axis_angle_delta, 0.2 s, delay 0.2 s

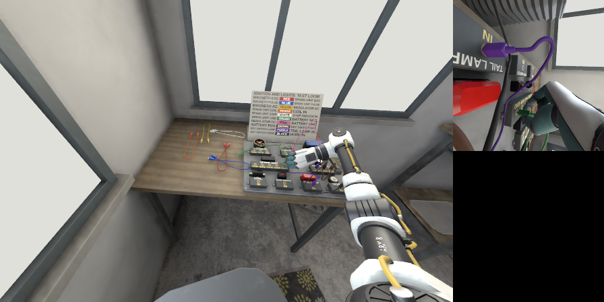R 515 -437 63, 66 31 -68, -38 92 5, 0, tips 16 37 123, 19 58 126, 7 45 63, -11 43 56, -22 42 51. Base. Camera 96 -11 594, 72 -20 -67, -25 -97 2

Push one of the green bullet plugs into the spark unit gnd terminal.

position: 0.0 0.0 0.0; rotation: 0.06 -0.42 0.90 0.1; gripper: 0.0; thumb: 0.5 1.8 -0.7; index: 0.1 -2.2 -1.0; middle: 0.0 0.0 0.0; ring: 0.0 0.0 0.0; little: 0.0 0.0 0.0
base: 0.0 0.0 0.0
